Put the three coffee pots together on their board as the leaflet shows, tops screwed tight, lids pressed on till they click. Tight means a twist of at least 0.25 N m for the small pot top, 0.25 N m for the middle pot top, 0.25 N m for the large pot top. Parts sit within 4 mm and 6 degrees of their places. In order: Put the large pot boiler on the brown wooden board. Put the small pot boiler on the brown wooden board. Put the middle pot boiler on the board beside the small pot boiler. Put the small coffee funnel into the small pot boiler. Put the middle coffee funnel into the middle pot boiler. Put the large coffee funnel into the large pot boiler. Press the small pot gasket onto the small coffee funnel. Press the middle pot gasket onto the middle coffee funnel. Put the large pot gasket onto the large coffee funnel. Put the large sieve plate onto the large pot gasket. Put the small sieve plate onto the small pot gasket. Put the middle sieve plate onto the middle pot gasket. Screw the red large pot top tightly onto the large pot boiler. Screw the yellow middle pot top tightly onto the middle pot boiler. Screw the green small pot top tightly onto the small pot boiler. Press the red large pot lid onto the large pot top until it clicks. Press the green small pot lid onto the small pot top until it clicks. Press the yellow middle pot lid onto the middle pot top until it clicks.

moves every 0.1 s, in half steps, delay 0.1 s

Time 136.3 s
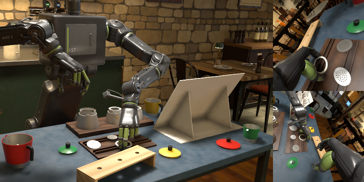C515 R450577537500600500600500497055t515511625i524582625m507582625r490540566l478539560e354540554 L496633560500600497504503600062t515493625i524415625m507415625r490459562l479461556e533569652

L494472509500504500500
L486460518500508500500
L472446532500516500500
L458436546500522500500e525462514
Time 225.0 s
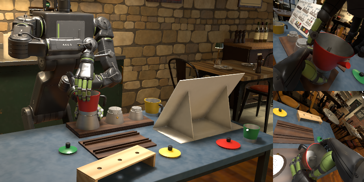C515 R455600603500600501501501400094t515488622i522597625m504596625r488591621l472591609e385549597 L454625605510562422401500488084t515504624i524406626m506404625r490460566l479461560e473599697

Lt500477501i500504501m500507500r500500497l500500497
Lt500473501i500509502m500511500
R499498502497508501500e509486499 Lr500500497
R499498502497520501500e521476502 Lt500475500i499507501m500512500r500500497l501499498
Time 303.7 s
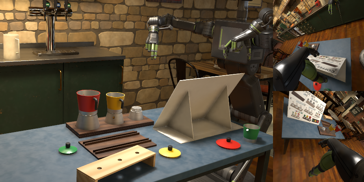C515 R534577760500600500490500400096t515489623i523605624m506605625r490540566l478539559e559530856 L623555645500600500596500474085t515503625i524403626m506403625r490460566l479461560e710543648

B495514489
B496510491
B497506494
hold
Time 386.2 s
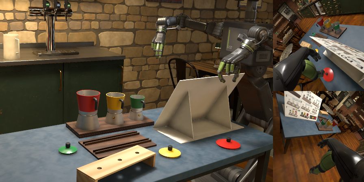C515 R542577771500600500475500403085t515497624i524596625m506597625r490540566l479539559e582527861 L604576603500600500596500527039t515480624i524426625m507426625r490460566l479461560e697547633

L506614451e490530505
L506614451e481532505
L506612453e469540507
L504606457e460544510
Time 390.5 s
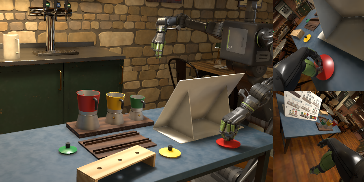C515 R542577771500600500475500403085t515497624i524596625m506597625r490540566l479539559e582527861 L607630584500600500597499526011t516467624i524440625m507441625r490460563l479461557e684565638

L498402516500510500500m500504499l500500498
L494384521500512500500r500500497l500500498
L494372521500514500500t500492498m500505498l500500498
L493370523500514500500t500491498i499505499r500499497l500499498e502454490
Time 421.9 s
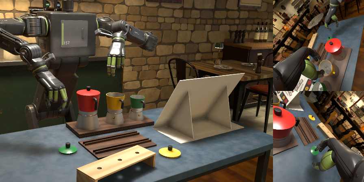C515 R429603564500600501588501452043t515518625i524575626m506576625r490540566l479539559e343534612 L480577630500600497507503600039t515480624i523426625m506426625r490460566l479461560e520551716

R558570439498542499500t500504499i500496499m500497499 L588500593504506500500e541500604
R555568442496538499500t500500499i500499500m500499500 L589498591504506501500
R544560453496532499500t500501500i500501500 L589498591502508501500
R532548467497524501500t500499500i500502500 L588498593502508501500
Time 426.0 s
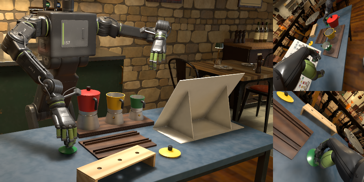C515 R444632547500600500562500421010t515533623i524558625m506559625r490540564l479539558e375549609 L528577677499600500518500598039t515480624i523426625m506426625r490460566l479461560e530548774

R502482507i498492497m500493497r500500497l501501497
R509462516500496500500i499491497
R518442531500490500500r500500497l500500498e489458496
R529422548500484500500r500500497l500500498 Le501496496
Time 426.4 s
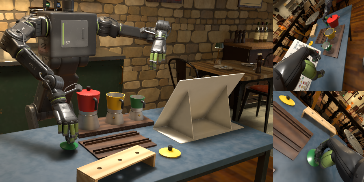C515 R446624550500600500565500424009t515534623i524557625m506559624r490540561l479540555e373543608 L528578677499600500518500598039t515480624i523426625m506426625r490460566l479461560e530548774

R539410560502480501500
R543402566502478501500i498492497r500501497l500501498
R547400572500476500500
R547400572500476500500
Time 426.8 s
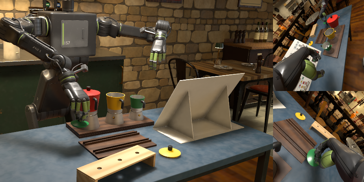C515 R455607562500600500575500433009t515534623i524557625m506558624r490541558l479540553e370535607 L528577677499600500518500598039t515480624i523426625m506426625r490460566l479461560e530548774

R547402572502476501500m500494498r500501499l500501499e513450505
R549402573502476501500
R550408575500476500500
R554426581500476500500r499501499l500501499
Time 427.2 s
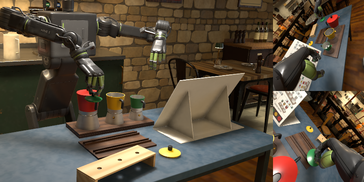C515 R467584580500600500587500450009t515534623i524557625m506559625r490542557l478541551e372522609 L528577677499600500518500598039t515480624i523426625m506426625r490460566l479461560e530548774

R557448589502476501500
R563474596502476501500e554482510
R568496600500476500500e562490511
R569514602500476500500e570502513
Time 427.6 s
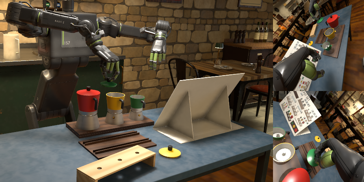C515 R479577597500600500593500464009t515534623i524557625m506559625r490542556l478542551e379518610 L528578677499600500518500598039t515480624i523426625m506426625r490460566l479461560e530548774

R568528602500476500500e571510515
R566538601501476498500e574516518
R566544599501476498500
R563544596501478498500
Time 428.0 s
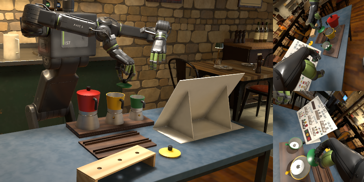C515 R495584619499600500598500482009t515534623i524557625m506559625r490542556l478542551e395519614 L529578677499600500518500598039t515480624i523426625m506426625r490460566l479461560e530548774

R559544590500478500500
R547540572500482500500e564530529
R533534554501488498500e546520525
R516522530501494498500e526516515
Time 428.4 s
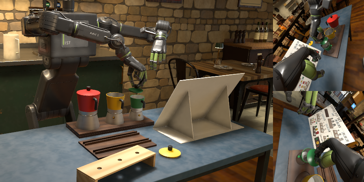C515 R508594637499600500600501497009t515534623i524557625m506559625r490542556l478542551e410526620 L529577677499600500518500598039t515480624i523426625m506426625r490460566l479461560e530548774

R504514512
hold
hold
hold
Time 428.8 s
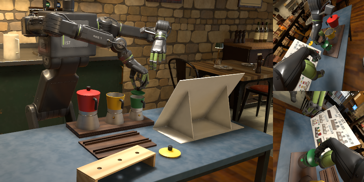C515 R509597640499600500600501499009t515534623i524557625m506559625r490542556l478542551e414528622 L528578677499600500518500598039t515480624i523426625m506426625r490460566l479461560e530548774

R497498501
hold
hold
Rt503514496m499493497r500501500
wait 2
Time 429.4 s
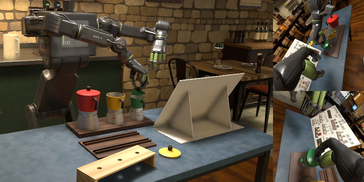C515 R509597640500600500600500499009t515534623i524557625m506558625r490543556l478542551e414528622 L529578677499600500518500598039t515480624i523426625m506426625r490460566l479461560e530548774

hold
hold
R496498499t501513496m500495498
hold
R496498500t501512496i498493497
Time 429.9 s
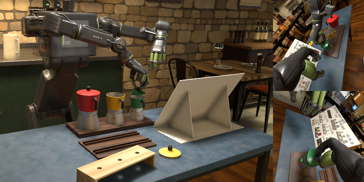C515 R509597640499600500600501499009t516534624i524557625m506558625r490543556l478542551e414528622 L529578677499600500518500598039t515480624i523426625m506426625r490460566l479461560e530548774

hold
hold
R496500500501498498500
R494504500t501514495i499492497
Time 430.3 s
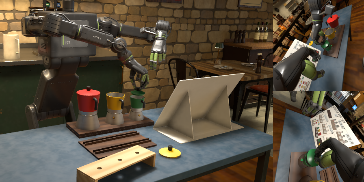C515 R509597640500600500600500499009t515534624i523558625m506558625r490543556l478542551e413528622 L529578677499600500518500598039t515480624i523426625m506426625r490460566l479461560e530548774

R494510500501500496500
R494514500i499491497m500494497
R494514500503500497500
R494514500
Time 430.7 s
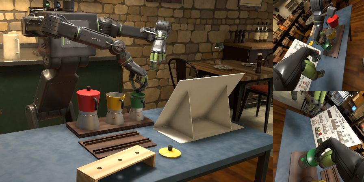C515 R509600639502600501600498499009t515534623i524557625m506558625r490543556l478542551e412531620 L529578677499600500518500598039t515480624i523426625m506426625r490460566l479461560e530548774

R496514500
R497514501
R496514500
R496518500
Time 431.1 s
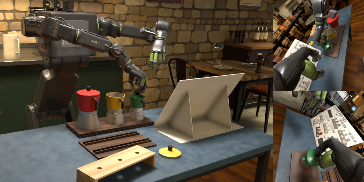C515 R509602639503600502600497499009t515534623i524557625m506558624r490543556l478542551e412532620 L528577678499600500518500598039t515480624i523426625m506426625r490460566l479461560e530548774

R496518499
hold
R494508500
R494500500
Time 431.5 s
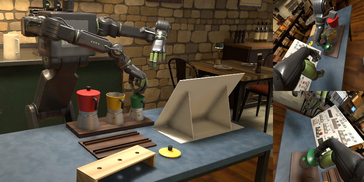C515 R509602640503600502600497499009t515534623i524557625m506558624r490543556l478542551e412533620 L528577678499600500518500598039t515480624i523426625m506426625r490460566l479461560e530548774

R496498499
R496496500
hold
R496496500
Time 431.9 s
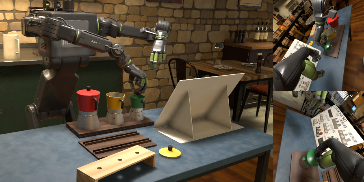C515 R509602640502600503600498499009t515534623i524557625m506558624r490543556l478542551e412532620 L529578677499600500518500598039t515480624i523426625m506426625r490460566l479461560e530548774

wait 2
Rt500510498i498494498m500496499
Rt500507498i498495498m500498499
R496494499t499505499i498496499m501499500
R496492499t499503499i499497499r500500501l501499501
R497490501t499502500r500499502l501499502
R497490501t500502500i499497499m500499500
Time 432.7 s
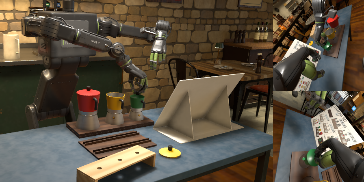C515 R508602639502600502600498499011t515533624i524558625m506559625r490543556l478542551e412532620 L529578677499600500518500598039t515480624i523426625m506426625r490460566l479461560e530548774

R497490501i500498499r500499503l500499503
Rt501502499
Ri500499500r500499503l500499503
Rm500499499
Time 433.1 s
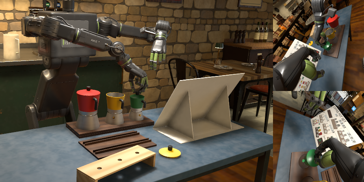C515 R509600639502600502600498499012t514531624i524557625m507560626r490541560l478540555e412532620 L529578677499600500518500598039t515480624i523426625m506426625r490460566l479461560e530548774

R496496500r500499502
Rl501500501
Rr500500501
Rt501501500
Rr500500501
Rl500500501
Ri500499500
R497496501t500501500i500499500m500499500l501500500
Rt500499500i500501500m500501500r500500499l500500499
R496492500t500497500i500503500m500504500
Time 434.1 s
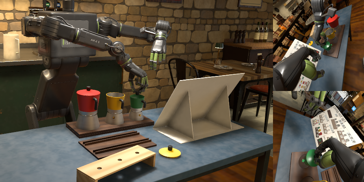C515 R509600639502600502600498499013t515531624i524558626m507560625r490541563l479540557e412531620 L529578677499600500518500598039t515480624i523426625m506426625r490460566l479461560e530548774

R496490500t500494500i500506500m500506500
R496492500t500488500i500517499m500513500r500500502l500500501
R497494501t500491500i500514499l500500502
R497496501i500510500l501499503
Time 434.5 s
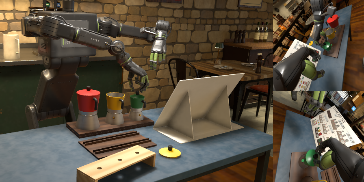C515 R508599639502600502600498499031t514523624i524569625m507569625r490540563l478540557e411531620 L529578677499600500518500598039t515480624i523426625m506426625r490460566l479461560e530548774

Rr500500502l500500502
hold
Ri500499500l500500501
Rt501500500r500500501 L497498501
R498490499500502500500e505492504 L505498510
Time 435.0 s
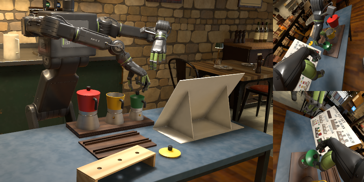C515 R509599639502600502600498499039t514520624i524574626m507574625r490540566l478539559e411531620 L529578677499600500518500598039t515480624i523426625m506426625r490460566l479461560e530548774

R500478496500504500500e507486505 L515496523
R505454487498508499500e504474506 L532496545
R508432480498514499500 L549498562
R513422473499518502500 L554498571
